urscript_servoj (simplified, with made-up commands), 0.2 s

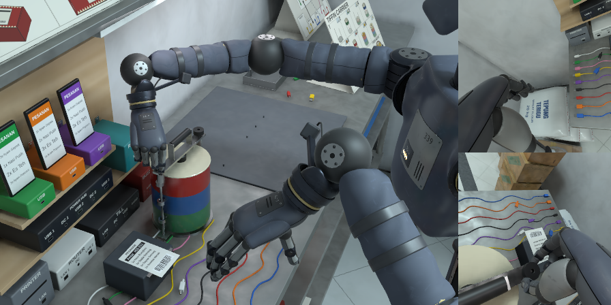R joints 89 27 -86 47 117 -89 -78, 633 -196 226, -3 -14 -99, -17 98 -13, 11, tips 16 28 124, 15 65 126, 6 44 72, -10 40 64, -21 39 58. L joints 75 61 -42 123 71 -102 50, 475 270 375, 0 0 -100, -100 0 0, 96, tips 15 12 123, 21 -106 124, 4 -106 125, -13 -107 122, -28 -104 102. Torso joints 785. Base. Camera 574 861 973, -8 -82 -56, -100 8 2
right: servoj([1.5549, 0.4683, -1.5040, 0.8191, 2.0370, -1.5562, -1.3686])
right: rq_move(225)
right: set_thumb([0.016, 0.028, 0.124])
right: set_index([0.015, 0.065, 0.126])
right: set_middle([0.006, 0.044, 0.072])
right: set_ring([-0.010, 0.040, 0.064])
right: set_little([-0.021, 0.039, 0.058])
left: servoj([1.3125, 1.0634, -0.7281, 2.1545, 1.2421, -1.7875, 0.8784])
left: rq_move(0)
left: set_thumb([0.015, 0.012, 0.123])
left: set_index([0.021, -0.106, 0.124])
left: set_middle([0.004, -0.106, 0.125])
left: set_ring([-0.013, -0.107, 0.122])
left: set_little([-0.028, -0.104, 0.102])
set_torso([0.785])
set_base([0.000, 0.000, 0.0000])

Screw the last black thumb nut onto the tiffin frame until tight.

right: servoj([1.5563, 0.4694, -1.5053, 0.8228, 2.0344, -1.5551, -1.3644])
right: rq_move(255)
right: set_thumb([0.016, 0.045, 0.119])
right: set_index([0.017, 0.047, 0.120])
right: set_middle([0.006, 0.044, 0.069])
right: set_ring([-0.010, 0.040, 0.061])
right: set_little([-0.020, 0.039, 0.055])
set_base([0.000, 0.000, 0.0001])
